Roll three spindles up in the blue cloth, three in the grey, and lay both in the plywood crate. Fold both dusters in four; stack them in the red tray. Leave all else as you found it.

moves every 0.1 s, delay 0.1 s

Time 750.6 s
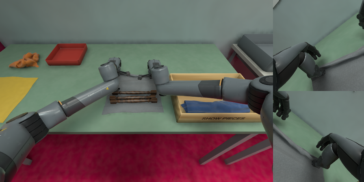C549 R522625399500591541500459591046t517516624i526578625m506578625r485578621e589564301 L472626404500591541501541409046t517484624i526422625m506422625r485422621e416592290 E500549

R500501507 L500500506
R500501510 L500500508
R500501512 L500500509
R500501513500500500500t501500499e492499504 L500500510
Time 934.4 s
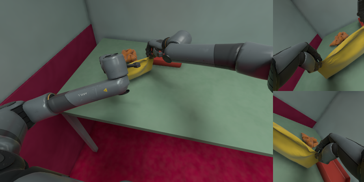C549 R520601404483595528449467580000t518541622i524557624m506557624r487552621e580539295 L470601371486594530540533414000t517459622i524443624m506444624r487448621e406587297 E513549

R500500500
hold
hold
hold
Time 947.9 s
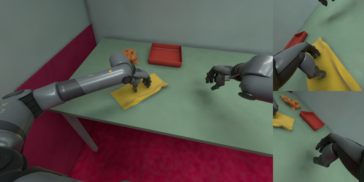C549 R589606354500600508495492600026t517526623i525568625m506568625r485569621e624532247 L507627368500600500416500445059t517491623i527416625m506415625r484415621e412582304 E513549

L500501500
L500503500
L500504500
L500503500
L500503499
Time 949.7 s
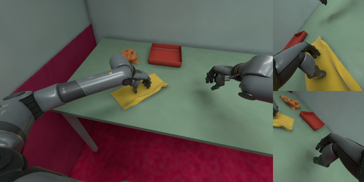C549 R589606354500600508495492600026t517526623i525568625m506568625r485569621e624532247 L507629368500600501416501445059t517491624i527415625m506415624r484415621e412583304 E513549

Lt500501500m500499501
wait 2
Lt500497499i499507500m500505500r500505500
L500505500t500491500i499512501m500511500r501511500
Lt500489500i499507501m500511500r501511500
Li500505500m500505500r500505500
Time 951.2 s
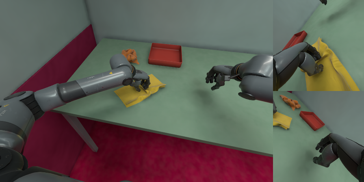C549 R589606354500600508495492600026t517526623i525568625m506568625r485569621e624532247 L507629368501600501416501445020t518468621i525434623m506431623r486432621e412583304 E513549

Lt499504501i500500501m500502501
L498505499r500503500
L498506499t500503501i500500501m500502501r500503500
Lt500503501m500501501
hold
Lm500501500r500502500
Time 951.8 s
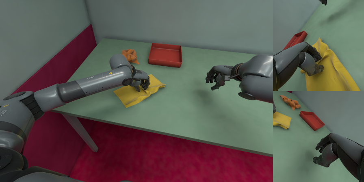C549 R589606354500600508495492600026t517526623i525568625m506568625r485569621e624532247 L507629368501600501416502445021t517472623i525435624m506434624r486438621e412583304 E513549

hold
L498506499
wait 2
Lt500498500i500502500m500501500
L498505500500499500500t500494499i500504499m500502500
Lt500492499i500505499m500503500
L499505499500500500500i500504499r500501500
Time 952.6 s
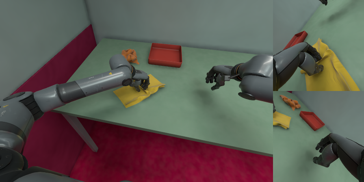C549 R589606354500600508495492600026t517526623i525568625m506568625r485569621e624532247 L507629368502600502417502445017t517470623i525437624m506436624r486440621e411583303 E513549

Lt501494499i500504500m500503500r500502500
Lt501495499r500503500
Lt501495499i500504499m500503499
L499505500t501495499i500504499m500503499r500502499
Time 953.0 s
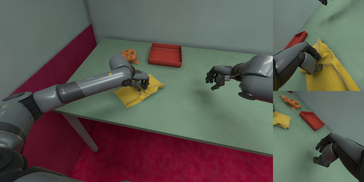C549 R589606354500600508495492600026t517526623i525568625m506568625r485569621e624532247 L507629368502600502417503445010t517466622i525440624m506438624r486442621e411583303 E513549

Lt501495499
L499504500m500502500r500501500
L499504500i500503499r500501500
Lt501497499r500502500
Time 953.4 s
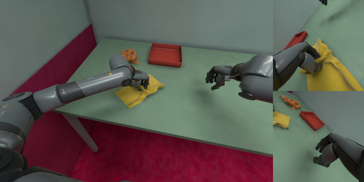C549 R589606354500600508495492600026t517526623i525568625m506568625r485569621e624532247 L507629368502600502417503445005t517463622i525441624m506441623r487443621e411583303 E513549

Li500503499m500502500
hold
hold
L499505500
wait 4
L499504499t501493498i500505499m500502499
L499503499t501490497i499507498m500503499
L499503500t502489497r500501500
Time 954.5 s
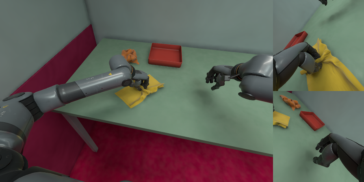C549 R589606354500600508495492600026t517526623i525568625m506568625r485569621e624532247 L507629368502600502417503445002t517461621i524444623m506442623r487445621e411583303 E513549

Lm500504499
L499502500i499507498
Lt502489496i499508498r500502500
hold
L499502500t502488496m500505498
Li499508497
Lr500501500
Li499509497r500502500
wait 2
Lm500506499
Lt502487495m500506498
hold
Lt502486495
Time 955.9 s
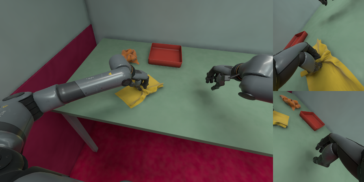C549 R589606354500600508495492600026t517526623i525568625m506568625r485569621e624532247 L507629368502600502417502445001t517461622i524444624m506443624r487448621e411583303 E513549

L500500500500500500500
hold
L499501500
L499499500
L499496500
L499494501499500500500
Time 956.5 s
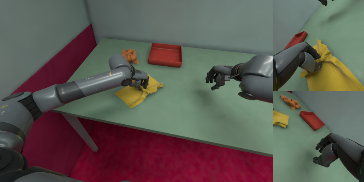C549 R589606354500600508495492600026t517526623i525568625m506568625r485569621e624532247 L507629367502600502417502445001t517461622i524444624m506443624r487448621e411583303 E513549

L500491501r500501500
L500489500
L500488499
L500488499
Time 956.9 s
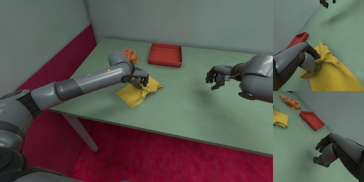C549 R589606354500600508495492600026t517526623i525568625m506568625r485569621e624532246 L506625367502600501417502445001t517461622i524444624m506443624r487449621e411581303 E513549

L500486500
L500484500
L500483500
L500483500
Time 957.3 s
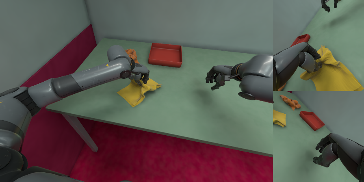C549 R589606354500600508495492600026t517526623i525568625m506568625r485569621e624532246 L506618367502600501417502445001t517461622i524444624m506443624r487449621e410579304 E513549

L500484500
L500483500
L500482500
L501482500500499500500
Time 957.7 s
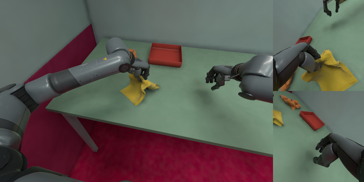C549 R589606354500600508495492600026t517526623i525568625m506568625r485569621e624532246 L506611367502600501417502445001t517461622i524444624m506443624r487449621e410576306 E513549

L501482500
L501481500500498500500
L500481500501498499500
L500481501501498499500i499510496
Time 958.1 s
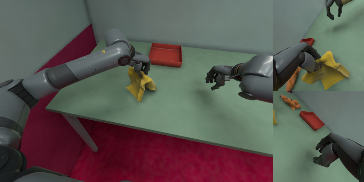C549 R589606354500600508495492600026t517526623i525568625m506568625r485569621e624532246 L507603367502600501418502443001t517461622i524444624m506443624r487449621e410574307 E513549

L501480501500498499500
L501479501501497499500
L502480500501496499500
L503481501502495498500
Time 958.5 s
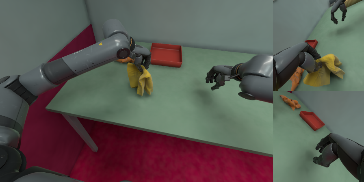C549 R589606354500600508495492600026t517526623i525568625m506568625r485569621e624532246 L507594368504600503421505439001t517461622i524444624m506443624r487449621e410571308 E513549

L505483502502492498500
L507484503503489497500
L508485503504487496500
L508487503504487497500
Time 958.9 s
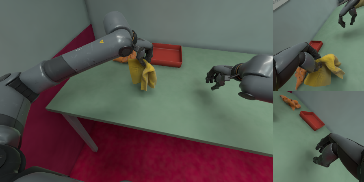C549 R589606354500600508495492600026t517526623i525568625m506568625r485569621e624532246 L510587369507599507430510430001t516461622i524444624m506443624r487449621e412570309 E513549

L508489503504488497500
L507492503503490497500
L504495502502493498500
L502497501
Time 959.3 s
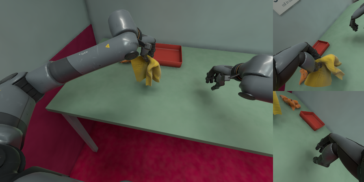C549 R589606354500600508495492600026t517526623i525568625m506568625r485569621e624532247 L513582371510599513443517420001t516461622i524444624m506443624r487449621e415570311 E513549

L501499500500499500500
hold
hold
hold
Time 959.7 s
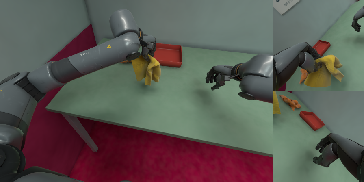C549 R589606354500600508495492600026t517526623i525568625m506568625r485569621e624532247 L513582371510599514445517418001t516461622i524444624m506443624r487449621e416570311 E513549

hold
hold
hold
hold
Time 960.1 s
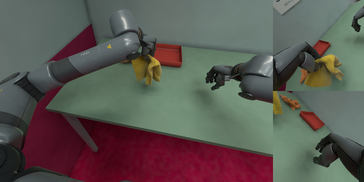C549 R589606354500600508495492600026t517526623i525568625m506568625r485569621e624532247 L513582371510599514445517418001t516461622i524444624m506443624r487449621e416570311 E513549

hold
hold
hold
hold
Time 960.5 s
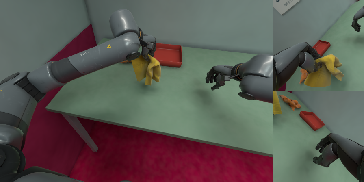C549 R589606354500600508495492600026t517526623i525568625m506568625r485569621e624532247 L513582371510599514445517419001t516461622i524444624m506443624r487449621e416570311 E513549

hold
hold
R498498501501501501500
R496496501501501504500t500494501i501506500m500506500r499506500 L500499500500499500500
R492492502501501507500t500488500i501511500m500512500r499511500 L501499500500497500500
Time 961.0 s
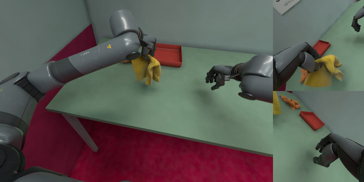C549 R589606355499600509495491600026t517526623i525568625m506568625r485569621e624532246 L513582371510599514445517418001t516461622i524444624m506443624r487449621e416570311 E513549

R488489504501502510500t500484500i501515500m500516500r499516500 L501500500500495500500
R484487505502502513500t500483500i501516500m500516500r499515500 L502500501500494501500
R482485505502502515500r499511500 L502499501499494501500
R482485505502502516500 L502499501499494500500
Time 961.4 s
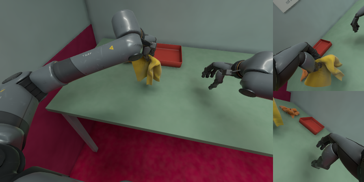C549 R583602356485598511499489599059t517510624i527584625m506585625r484585621e624532246 L514582371509599515450517415001t516461622i524444624m506443624r487449621e417570312 E513549

R482485505502502516500 L502500500500494500500
R482485505502503516500 L502500501500494501500
R482485506502503515500 L502499501500494500500
R482485506503502515500 L502499501500494500500
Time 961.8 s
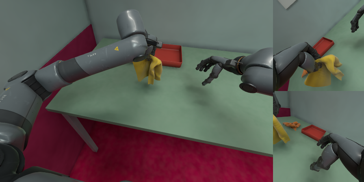C549 R575595359462591515506487599070t517503624i527590625m506590625r484590621e624532246 L515581372507599514458516411001t516461622i524444624m506443624r487449621e420570314 E513549

R482486505502502516500 L502500500499494501500
R481486505502502516500 L502500501499493501500e506496504
R481486505502502515500 L502499501500493500500
R481486505502503515500 L502499501500494500500
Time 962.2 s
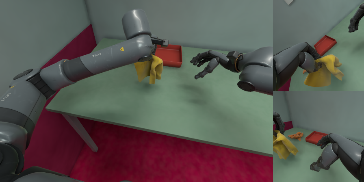C549 R566588361442580519512485598070t517503624i527590625m506590625r484590621e624534247 L516581372505599514467515407001t516461622i524444624m506443624r487449621e423569315 E513549

R481486506503503516500 L502499501499494500500m500506498
R483488505503502514500 L502500501499495501500
R486489504502502512500 L502500500500495501500
R491492503501501509500 L501500500
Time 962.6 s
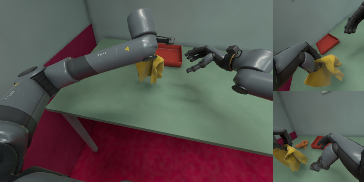C549 R557581364427564524519485597070t517503624i527590625m506590625r484590621e625541248 L516581373503599514475514404001t516461622i524445624m506443625r487449621e426569316 E513549

R495495502501501506500 L500500500500498500500
R497497501
hold
hold
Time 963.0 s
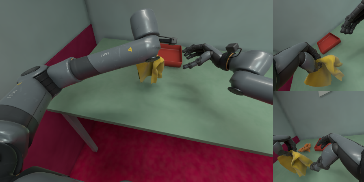C549 R554579365422557526522486597070t517503624i527590625m506590625r484590621e625546248 L517581373503599514479514403001t516461622i524445624m506443625r487449621e428569317 E513549

L500499500
hold
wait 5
R499500499t500496500i500504500m500504500r500504500
R497500499t500490500i501510500m500510500r499510500
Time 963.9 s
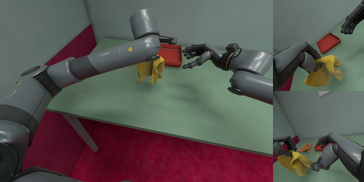C549 R554579365422557526522486597070t517503624i527590625m506590625r484590621e625546248 L517581373503599514479514403001t516461622i524445624m506443625r487449621e428569317 E513549

R495500499499501500500t500488499i501512499m500512500r499512500
R494500499499502500500
R493500499499502500500
R493500500500502501500
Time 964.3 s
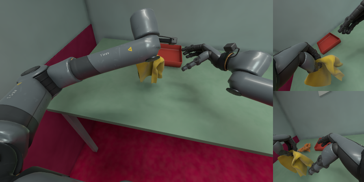C549 R552579364422557527523487596094t516491623i529602625m506602625r482602621e625548248 L517581373503599514479514403001t516461622i524445624m506443625r487449621e428569317 E513549

R494500500500502501500
R495501499499503500500
R494500499
R494499499500502500500
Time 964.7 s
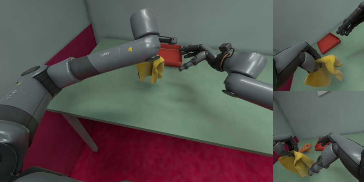C549 R550579364423557529527488596096t516490623i529603624m506603625r482603621e625552249 L517581373503599514479514403001t516461622i524445624m506443625r487449621e427569317 E513549

R494500499500502500500
R494500499499502501500
R494500499499502501500
R494500499500502500500
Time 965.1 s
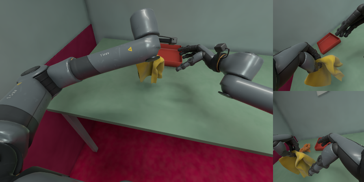C549 R547579364424557531530489595096t516490623i529603624m506603625r482603621e624555249 L517581373503599514479514403001t516461622i524445624m506443625r487449621e428569317 E513549

R494500499500502500500
R494500500499502500500
R494500500499502500500
R494500499500502500500
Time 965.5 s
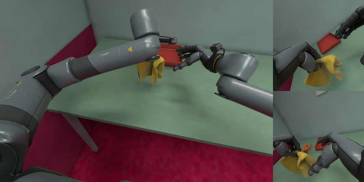C549 R545579364425557533533490594096t516490623i529603624m506603625r482603621e624558251 L517581373503599514479514403001t516461622i524445624m506443625r487449621e428569317 E513549

R494500499500502500500
R494500499499502500500
R494499499499502501500
R494499499500502501500
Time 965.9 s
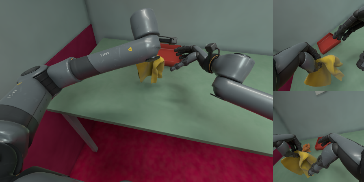C549 R542579364426557535536490593096t516490623i529603624m506603625r482603621e623560252 L517581373503599514479514403001t516461622i524445624m506443625r487449621e428569317 E513549

R494500499500502500500
R494501499499502500500
R494501500499503500500
R494500500
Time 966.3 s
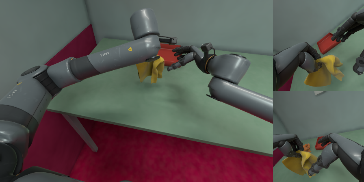C549 R540579363426557536539491592096t516490623i529603624m506603625r482603621e622563253 L517581373503599514479514403001t516461622i524445624m506443625r487449621e428569317 E513549

R494500499500502500500e498501504
R495500499500502500500
R494500500
R494500500499502500500
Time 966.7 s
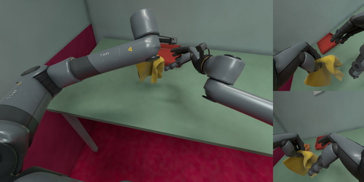C549 R537579363428557539542492590096t516490623i529603624m506603625r482603621e621564255 L517581373503599514479514403001t516461622i524445624m506443625r487449621e428569317 E513549

R494501500
R494501500500501500500
R495502501500501501500
R495502501
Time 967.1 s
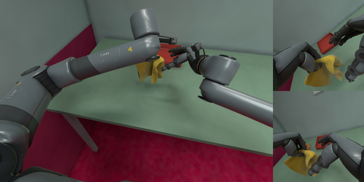C549 R535580364428557540544492590096t516490623i529603624m506603625r482603621e620565257 L517581373503599514479514403001t516461622i524445624m506443625r487449621e428569317 E513549

R495502501500501500500
R495502501
R495503502
R496503502
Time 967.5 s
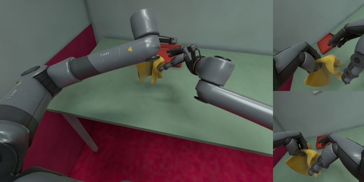C549 R533581364429557541545493589096t516490623i529603624m506603625r482603621e618567258 L517581373503599514479514403001t516461622i524445624m506443625r487449621e428569317 E513549

R496503502
R496503502
R496503502
R496503502
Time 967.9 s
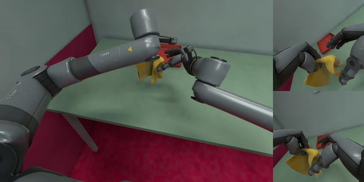C549 R531582365429557541545493589096t516490623i529603624m506603625r482603621e617569260 L517581373503599514479514403001t516461622i524445624m506443625r487449621e428569317 E513549

R496504502
R496504502
R496503502
R496503502
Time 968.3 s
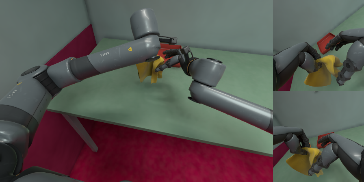C549 R529584366429557541545493589096t516490623i529603624m506603625r482603621e616571261 L517581373503599514479514403001t516461622i524445624m506443625r487449621e428569317 E513549

R496503502
R496503502
R496503502
R496503502
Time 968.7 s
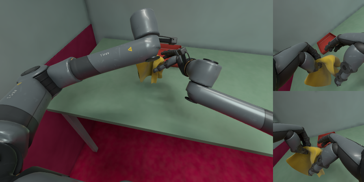C549 R527585367429557541545493589096t516490623i529603624m506603625r482603621e614572263 L517581373503599514479514403001t516461622i524445624m506443625r487449621e428569317 E513549

R496502502
R497502502
R498501501
hold
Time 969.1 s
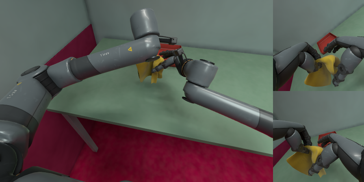C549 R526586368429557541545493589096t516490623i529603624m506603625r482603621e613574264 L517581373503599514479514403001t516461622i524445624m506443625r487449621e428569317 E513549

hold
Rt500504501i500497501m500498500r500498500
R500499500500499500500t500509501i499491501m500493500r501493500
Rt500513500i499487500m500489499r501488500
R501500501500499500500t500511500m500488500r501488500
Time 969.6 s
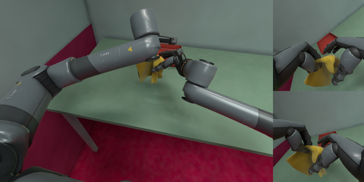C549 R525586368428557540545493589088t516495624i528599625m506600625r483600621e613574264 L517581373503599514479514403001t516461622i524445624m506443625r487449621e428569317 E513549

R501500501500498500500t500509499i499491499m500488500r501489500
Rt500511500i499489500m500488500r501488500
R501499500500499500500t500513500i499488500m500488500r501488500
R501499500500499500500t500512500i499488500m500488500r501488500
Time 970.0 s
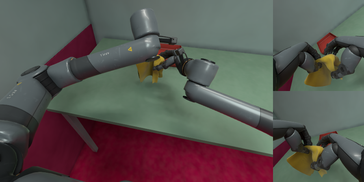C549 R526586369428557539543493590059t517509623i527584625m506584625r484584621e613573264 L517581373503599514479514403001t516461622i524445624m506443625r487449621e428569317 E513549

R501499500500499500500t500510500i499493500m500490500r501493500
R500499500500498500500t500503500i500495500m500495500r500495500
R500499501t500502500i500496500m500497500r500496500
R500500501500499500500t500499500i500499500m500499500r500496500
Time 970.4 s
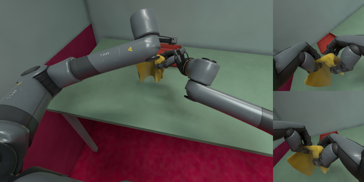C549 R526586369427557537541493591035t517521624i526573625m506571625r485573621e614572264 L517581373503599514479514403001t516461622i524445624m506443625r487449621e428569317 E513549

R501500500500499500500t501505499i500497499m500498499r501494500
R501500500500499500500t501511498i500495499m500496499r501494500
R500499500500498500500t501513497i499493498m500496499
Ri500494499m500496500
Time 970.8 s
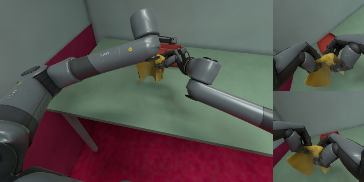C549 R526586369426557536539493592027t517525623i525568624m506569624r486567621e614571264 L517581373503599514479514403001t516461622i524445624m506443625r487449621e428569317 E513549

R501500500499499500500t500503500i500497500r500498500
R501500500499499500500t500498501i500500501r500497500
R501499501500498499500t500497502r500497500
Rt500497501m500499500r500497500e501494501
